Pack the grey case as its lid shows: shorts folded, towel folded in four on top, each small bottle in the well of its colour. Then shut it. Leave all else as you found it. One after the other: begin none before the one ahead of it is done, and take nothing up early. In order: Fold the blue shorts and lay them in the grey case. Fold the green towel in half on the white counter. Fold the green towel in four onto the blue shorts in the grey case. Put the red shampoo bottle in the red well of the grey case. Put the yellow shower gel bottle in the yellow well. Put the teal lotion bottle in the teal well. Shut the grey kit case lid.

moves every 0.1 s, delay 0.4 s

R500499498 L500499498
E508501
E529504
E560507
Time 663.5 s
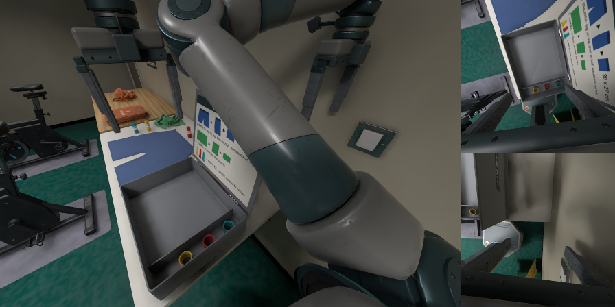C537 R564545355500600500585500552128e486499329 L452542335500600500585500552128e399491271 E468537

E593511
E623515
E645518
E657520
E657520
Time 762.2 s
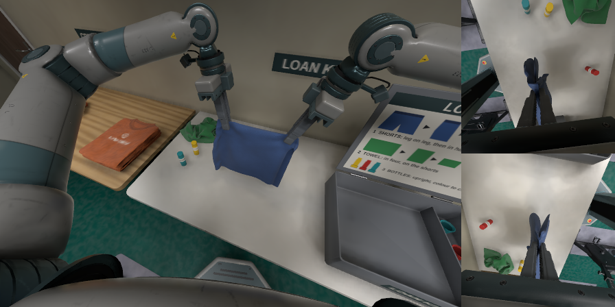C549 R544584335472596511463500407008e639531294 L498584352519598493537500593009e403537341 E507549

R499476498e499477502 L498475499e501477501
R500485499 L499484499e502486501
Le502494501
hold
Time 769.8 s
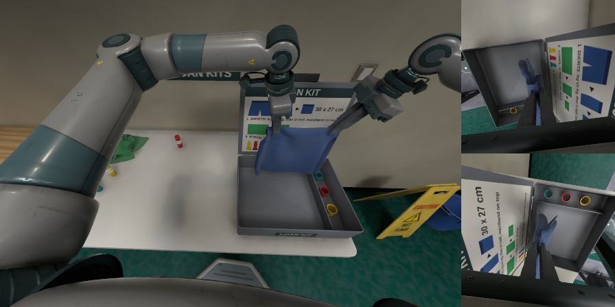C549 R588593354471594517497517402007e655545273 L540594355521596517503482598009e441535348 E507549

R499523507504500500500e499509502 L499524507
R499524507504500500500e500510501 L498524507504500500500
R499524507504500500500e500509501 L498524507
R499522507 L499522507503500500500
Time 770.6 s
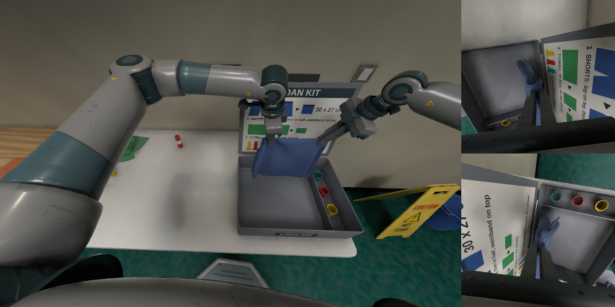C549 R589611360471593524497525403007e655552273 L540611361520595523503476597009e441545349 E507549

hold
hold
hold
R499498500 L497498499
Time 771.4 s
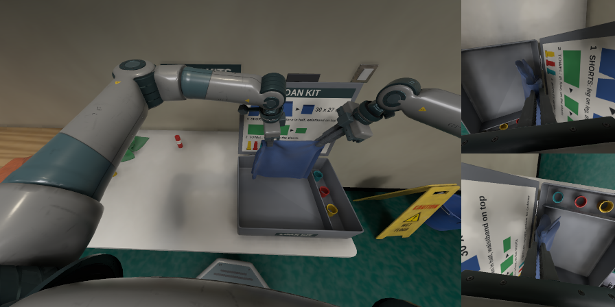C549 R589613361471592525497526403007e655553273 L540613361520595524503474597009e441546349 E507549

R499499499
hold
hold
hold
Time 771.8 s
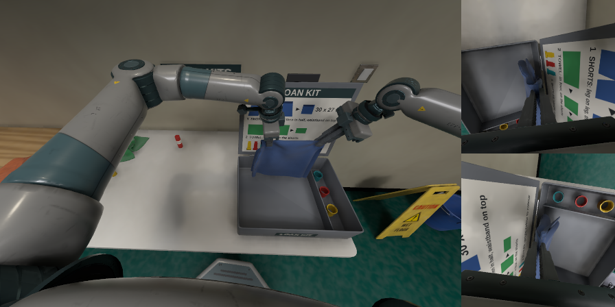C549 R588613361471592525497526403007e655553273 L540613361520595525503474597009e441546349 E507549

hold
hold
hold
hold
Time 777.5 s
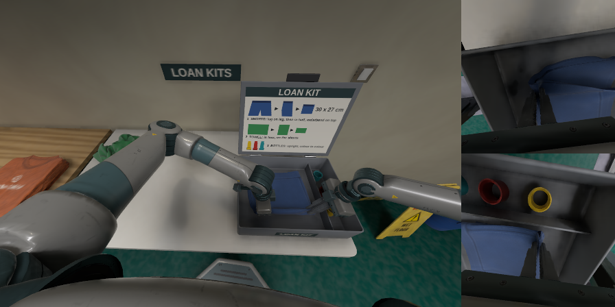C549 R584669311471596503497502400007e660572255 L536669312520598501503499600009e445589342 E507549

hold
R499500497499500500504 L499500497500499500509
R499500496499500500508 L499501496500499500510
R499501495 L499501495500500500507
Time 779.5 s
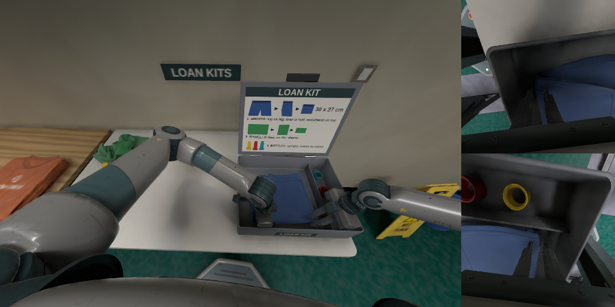C549 R584667303470595501497500400023e662568249 L535667303520598500503500600023e447589342 E507549

R499456512500500500504 L499456512500500500513
R499455512 L500455512
R499455512499500500504 L499455512500500500504
R499456511 L499456512
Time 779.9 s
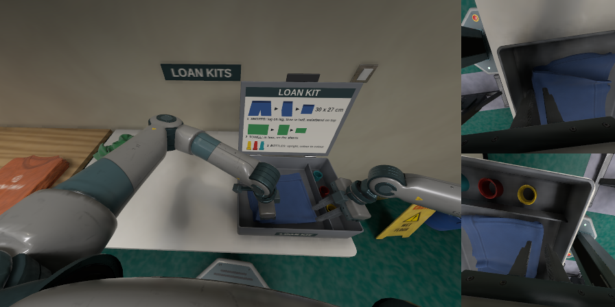C549 R585652306470596501497500400032e663563248 L535653306520598500503500600031e447579346 E507549

R499458511 L499459511
R499470508 L499471507
L499484503
hold
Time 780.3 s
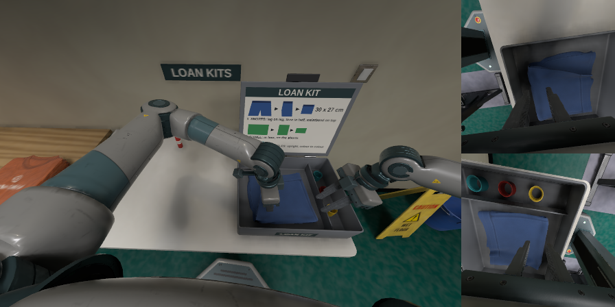C549 R585637310470595501497500400040e663559250 L536637311520598500502500600040e446568348 E507549

hold
hold
hold
hold
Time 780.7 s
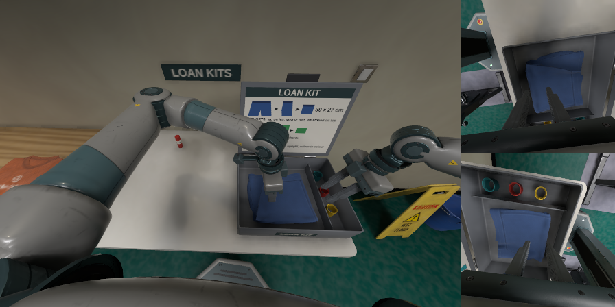C549 R585628313470595501497500400040e663557251 L536628313520598500503500600040e445563349 E507549

R495496499501499499503 L480497506500506501503
R491493499501499498505e497496511 L461494513501511503506
R488491500501498497500e495494517 L446491520502515503500
R486490500500498496503 L441490520502516504500
R487490500500499496500 L442491521502516504500
R488491500500499497500 L443491521501516505505e447485492
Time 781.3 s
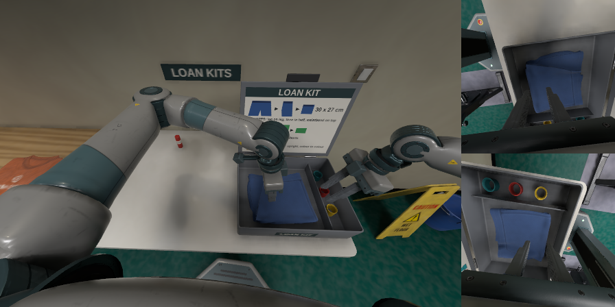C549 R584628313471596501497500400045e662557252 L533628314519598499506500600046e439562349 E507549

R489491500500499497500 L443491520501516505500e447486489
R488491500500498497505e494499519 L443491521501516505500e447486487
R487490500500498497500e493498520 L442490521502516504500e447487485
R487491499500499497500 L442492521502516504504e447489481
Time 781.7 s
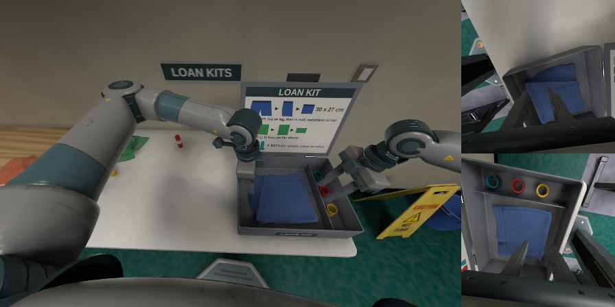C549 R580624313475597501499500400048e662555258 L514625322515599499524498597051e421557347 E507549

R488490500500499497500 L442490521502516504500
R488490500500499497505 L443490521502516504503
R488491500500498497500 L443490521502516505500
R488491500500498497500 L443491521502516505500
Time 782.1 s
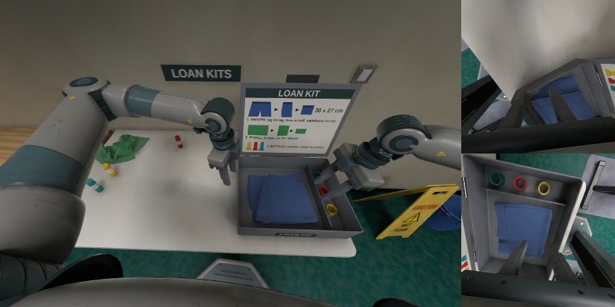C549 R577622313478598500501500400053e660554264 L495622329510600498543498590055e402552342 E507549

R488491500500498496500 L443491521502516505500
R489491500 L445492520502515504500e463492474
R491493500500499498500 L461493514501511503500e475495482
R495496499500500499503 L479496506501505502503e488497491
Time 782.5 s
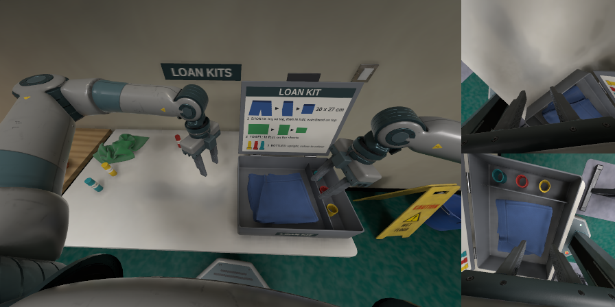C549 R573618314481598500502500400058e657552270 L476618337505600499559498580058e386549334 E507549

Le499498499
R501500499
hold
hold
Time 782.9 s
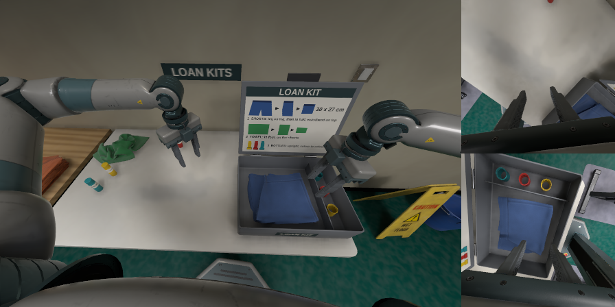C549 R570616314485599499504500400058e655551275 L459616344501600500572499570058e375548327 E507549

hold
hold
hold
L501500499
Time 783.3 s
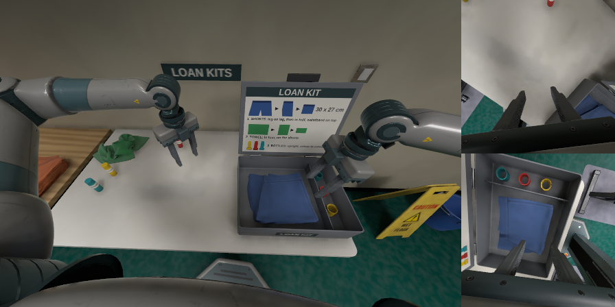C549 R570616314485599499504500400061e655551275 L458616344500600500572500570061e375547327 E507549

hold
L501500499
hold
hold
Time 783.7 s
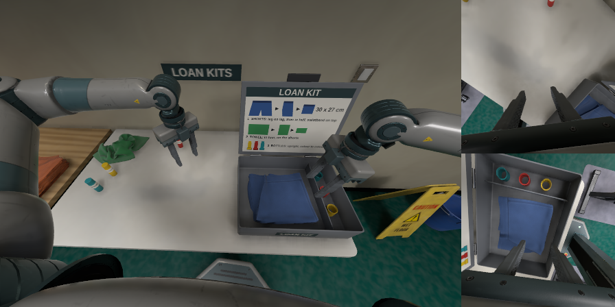C549 R570616314485599499504500400061e655551275 L459616344500600500572500570061e375547327 E507549

L500499499 B501502502
B504510509
B508521520
B512532531
B516542541
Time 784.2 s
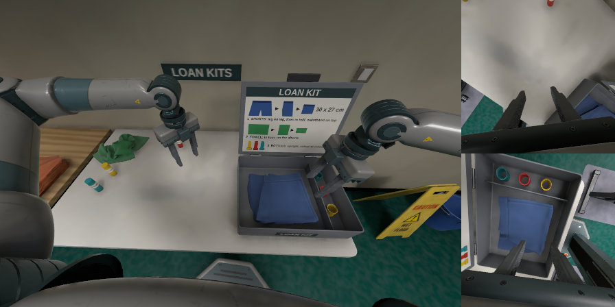C549 R570616314485599499504500400061e655551275 L459616344500600500572500570061e375547327 E507549

B519551549
B521558555
B523562559
B524565563
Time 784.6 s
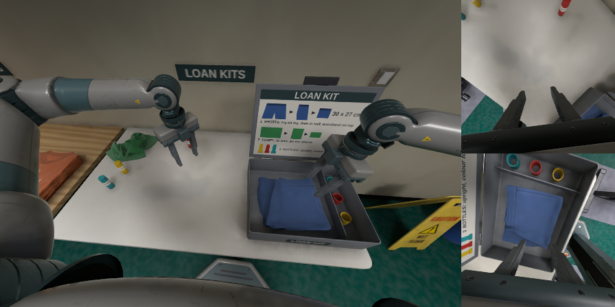C549 R569616314484599500504500400061e653551276 L458616344500600500572500570061e374547327 E507549

B523566564
B522565563
B522561559
B521556554
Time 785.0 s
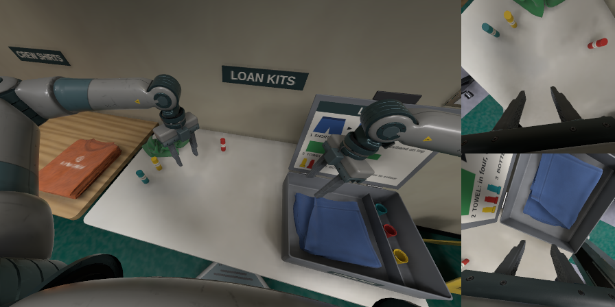C549 R569616314485599499504500400061e655551275 L459616344500600500572500570061e375547327 E507549

B518548547
B515539539
B511529529
B507519518
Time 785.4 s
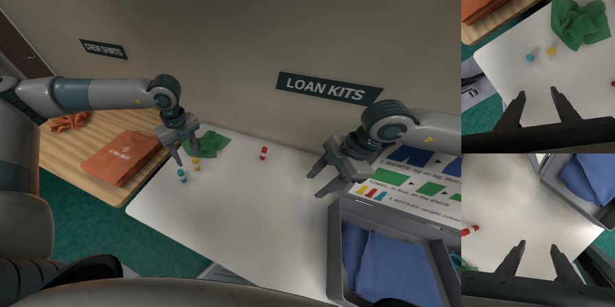C549 R570616313485599499504500400061e656551274 L459617343501600500572499570061e376547326 E507549

hold
hold
hold
hold
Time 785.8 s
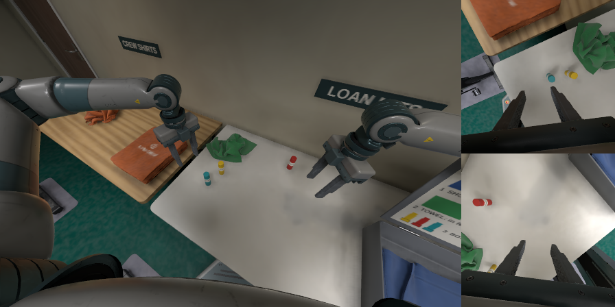C549 R570616313485599499504500400061e657551274 L460617343501600500572499570061e377547326 E507549

hold
hold
hold
hold
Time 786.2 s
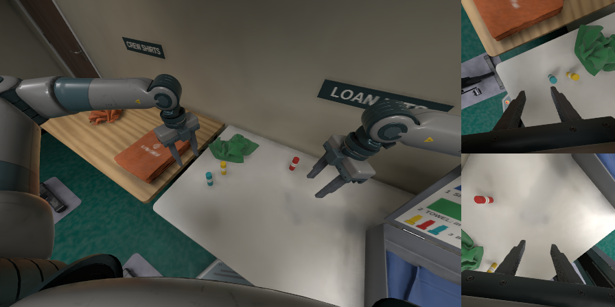C549 R569616314485599500504500400061e654551275 L459616344500600501572500570061e375547328 E507549

hold
hold
hold
hold
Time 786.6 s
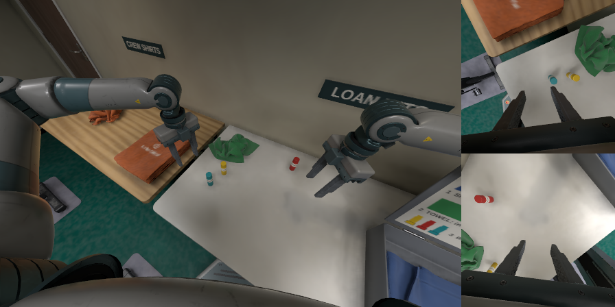C549 R570616314485599499504500400061e655551275 L459616344500600500572500570061e376547327 E507549

R499500499 L499500499
R500505499e499506501 L500505499e501506501
R500513499e499515501 L500513499e501515501
R500523499e499523501 L500523499e501524501
R500529499e499529501 L500530499e501530501
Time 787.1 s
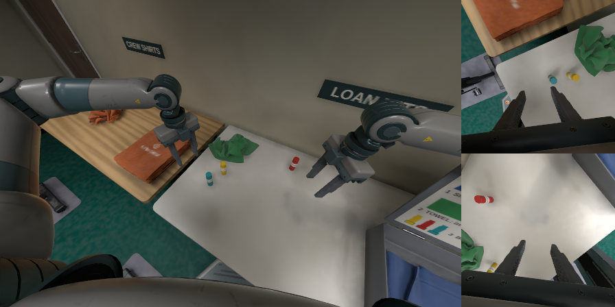C549 R570616314485599499504500400061e655551275 L459616344500600500572500570061e376547327 E507549

R499531499e499530501 L499532499e500530500
R499530499e499530501 L499530499e500530500
R499526499e499528501 L499525499e500528500
R500519499e500524502 L500518499e500523500
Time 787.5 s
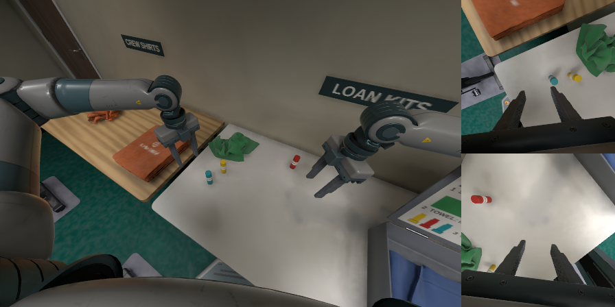C549 R570617314485599499504500400061e655550275 L459617344500600500572500570061e376546327 E507549

R500510499 L500510499e502513501
Le502505501
hold
hold
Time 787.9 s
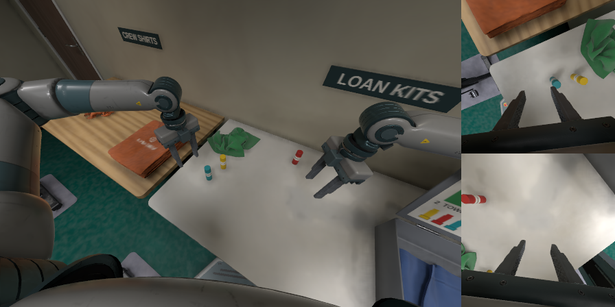C549 R570617314485599499504500400061e655551275 L459617344500600500572500570061e375548327 E507549

hold
R498500501500499500497 L500500501500501500497
R489502513501496498500 L501502513501506500497
R479505526502491497500 L503504526503511501500
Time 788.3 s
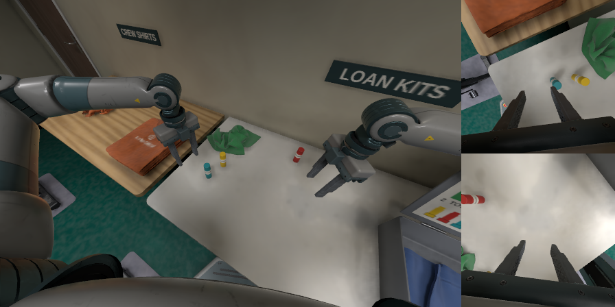C549 R570616314485599500504500400061e655550275 L459616344500600500572500570061e376546327 E507549

R470507537502488496500 L504507537504515501500
R467508542502487495500 L503508541504516501500
R467508542502487495500e460499552 L504508541505517501500
R468507540503487495496 L504506540505517501496
R468507540503487496500 L504506540505517501500
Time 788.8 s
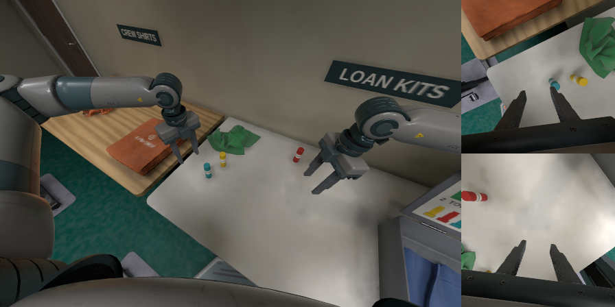C549 R566617320487599500510501400058e649551286 L460617349500600502577499564058e378547329 E507549

R468507540503487496496 L505507540505516501500
R468507541503487496500 L505507540505516501500
R468507541504487495500 L505507541505516501500
R468507541504487495500 L505506540505517501500
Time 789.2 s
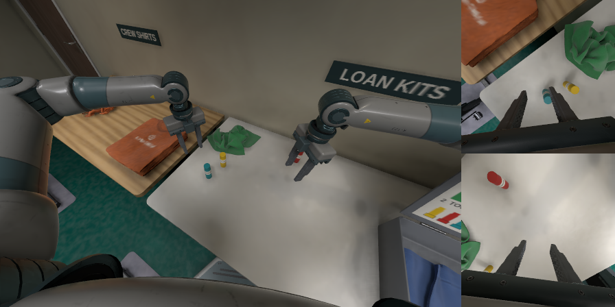C549 R555620334493600500525501403054e636552302 L461620363499600507588497547054e382549331 E507549

R468507541504486495500 L505506540505517501496
R469507541503487496500 L505506540506517501500
R469507541503487496496 L505507540506517501500
R469507541503487496500 L505507540505517501500
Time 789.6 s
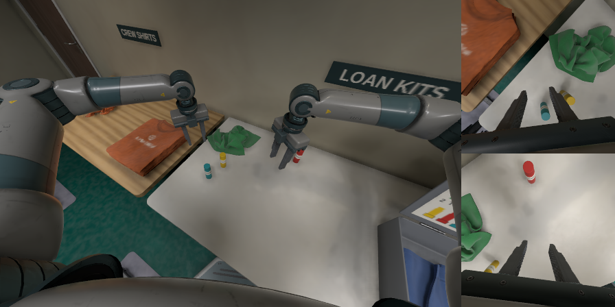C549 R544623348498600502540502408052e621552314 L463623377500599511596497529054e387551334 E507549

R468507541503486495494 L506506540505516501497
R468507542504486495500 L506506540505516502500
R469506542504487495500 L506506540505516501500
R469506541504487496500 L506506540505517501500
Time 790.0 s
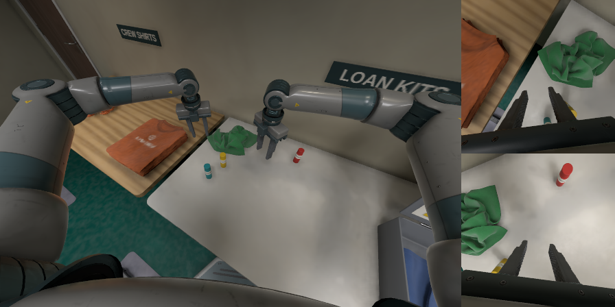C549 R533626363503600504554502416048e605553323 L465626392502599517600497509050e391553337 E507549

R471506539503488496500 L506505538505516501500
R479504528503491497500 L504503526504511501500
L503501513
hold
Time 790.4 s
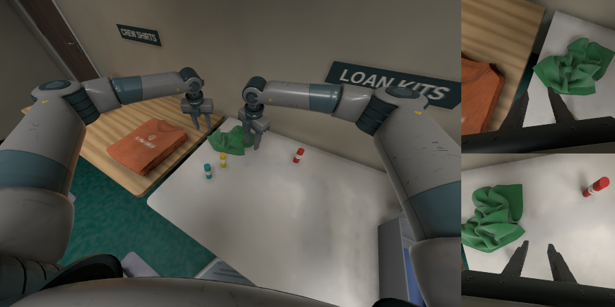C549 R522629377508599508567500426046e588554330 L467629406504598521599498489047e398555340 E507549

hold
L502498498501500500500
hold
hold
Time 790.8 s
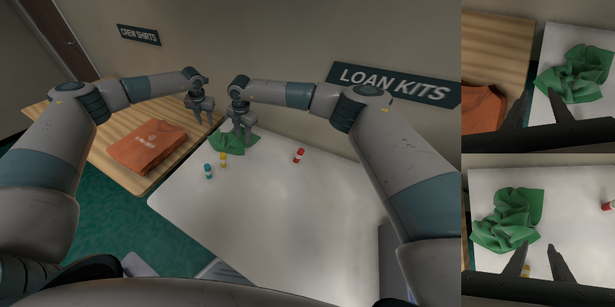C549 R515631386511599511574499433046e579554331 L468630414506597523597500477047e402556341 E507549

R502499499
hold
R503499499
hold
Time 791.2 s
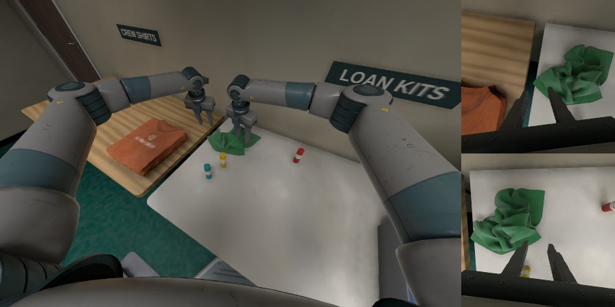C549 R515630386511599511574500433046e579554332 L468630414506597524597500477047e401556341 E507549

hold
hold
R500502499499500501497 L500501499499493500497e506499502
R500504500498499502500 L499503498498485500500
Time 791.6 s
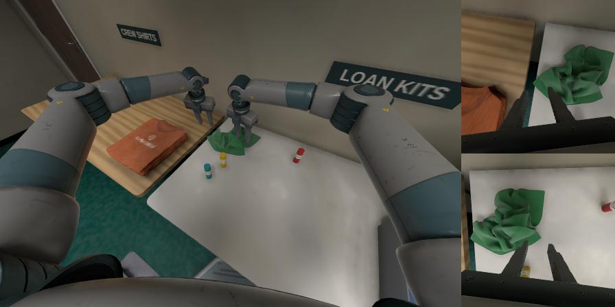C549 R516630386510599512574500433046e580554332 L468630414506597524597500477047e401556341 E507549

R499506500 L499505498498479499500
R499505501498499502500 L500505498497478499500
R499506500498499502500 L499506498497478499500
R499506500498499502500 L499506497497478499500
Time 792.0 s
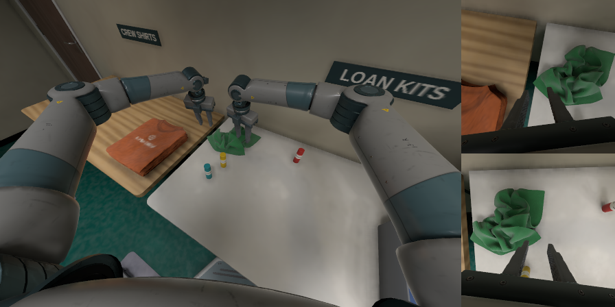C549 R516631387510599510574500433043e580555332 L468630414505597524599499483044e402555341 E507549

R499506500498499502500 L499506497498478499500
R499505501498499502497 L499505497498478499497
R499505501498499502497 L499505497497478499500
R499506501498498502500 L499505497497478499500
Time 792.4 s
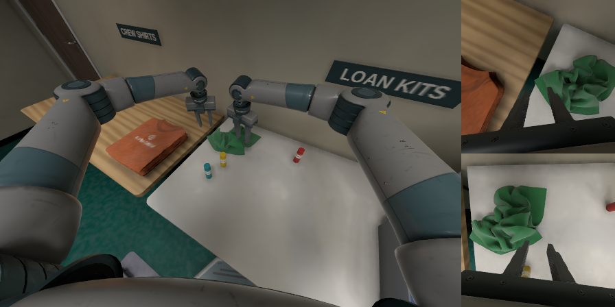C549 R515633387507599508575500434043e579556332 L467632414500598521599498510044e405556342 E507549

R499506501 L499505498497478499500
R499506501498499502500 L499505498497478499500
R499505500498499502500 L500505497497478499500
R500506500498499502500 L500506497498478499500
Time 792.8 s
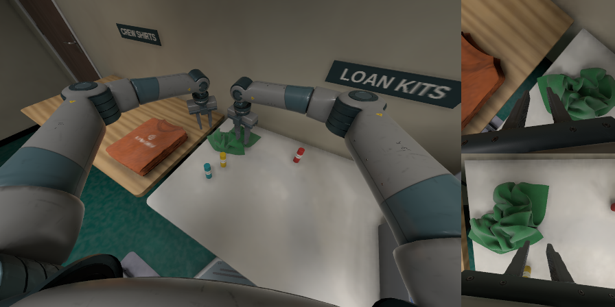C549 R515635388505600505576500435040e578558332 L467635413496599517593497536041e408557343 E507549

R500506500498499502500 L499506497498478500500
R500506501498499502497 L499506497498478500497
R499505501498499502497 L500505497497478499500
R499505501 L500505497497478499500
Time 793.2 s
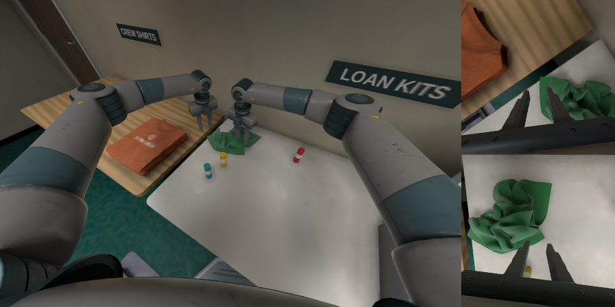C549 R514637388503600503577500436040e577560332 L466637413494599512581498559041e411559344 E507549

R500507500499499501500 L500506498498477498500
R500509499 L501508498499477498500
R501510498 L501510498500477498500
R500510499 L502510499500478498500
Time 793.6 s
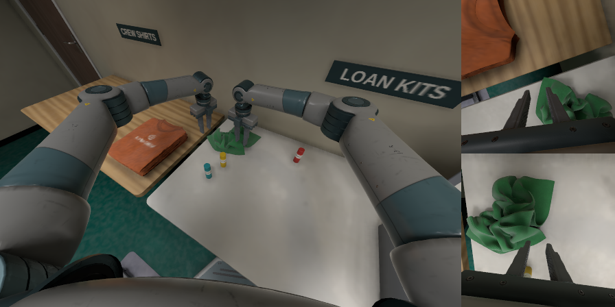C549 R514640389501600501578500437037e576562332 L466639413492599507562500578038e414561345 E507549

R501509499 L501510499500477498500
R501509499 L501509499500477498500
R501509499 L501510499500477498500
R501510499 L501510499500477498500
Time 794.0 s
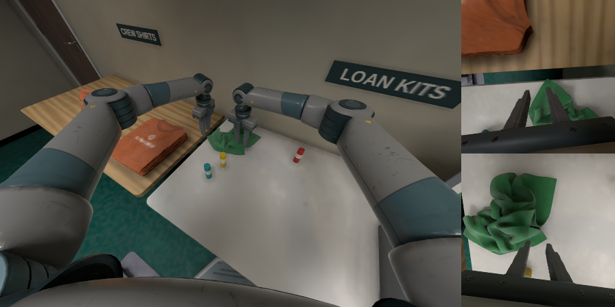C549 R514643389500600500578500438037e576564331 L466643412493600504539499592038e416563345 E507549

R500510499 L502510499500477498500
R500510498 L501510499501477498500
R500510498 L501510499501478498500
R501510498 L501510499500478498500
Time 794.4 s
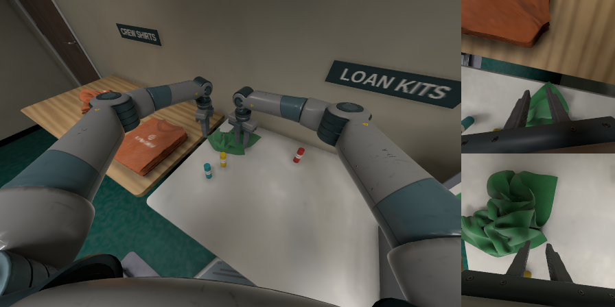C549 R514647389500600500578500438037e575566331 L466647413495600501512499599038e417566345 E507549

R501510499 L502509499500477498500
R501509499 L502509500500477498500
R501510499 L502509500500477498500
R500510499 L502510500500479498500
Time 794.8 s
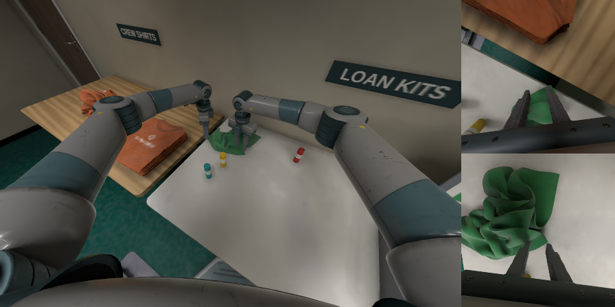C549 R514651389500600500578500438037e575569331 L467651413497600501485499599038e418569345 E507549

R501510500 L504510500500485499500
R501509502 L507509502
R502509504 L509508503
R502509504 L510508503501500500500
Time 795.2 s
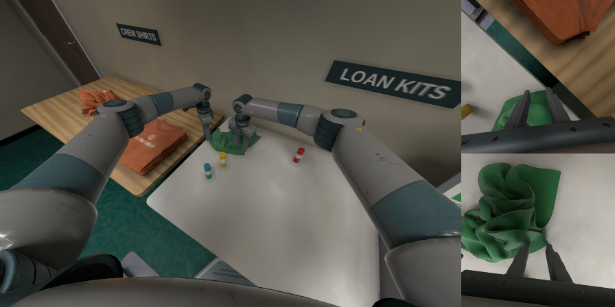C549 R514655389500600500578500438037e574571331 L467654413500600500459500591038e419571344 E507549

R502509503 L507510502
R501509501 L504510501
R501507499
R501507499
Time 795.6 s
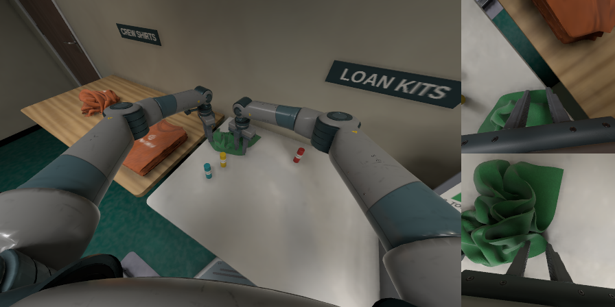C549 R514658391500600500578500438037e572573331 L470658414500600499453500588038e422573345 E507549

L500505499
hold
hold
R501505499 L500503499
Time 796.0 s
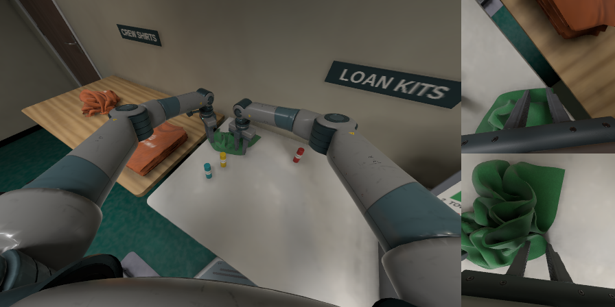C549 R514659392500600501578501438037e572574331 L471659416500600500453500588038e424575346 E507549

R501504499499500499496 L500503499500500500495
hold
L500502499
R501504498
R501504498500500500494 L500503499500500500495
hold
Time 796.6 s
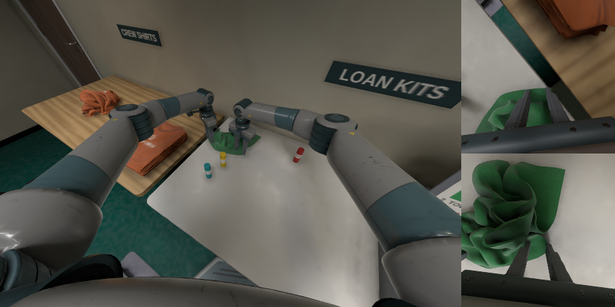C549 R514659392500600501578501438035e572574332 L471659416500600500453500588033e424575346 E507549

R502504498499500499496 L500503498500500500495
R502504498499500499500
R502504498499500499494 L500503498500500501494
hold
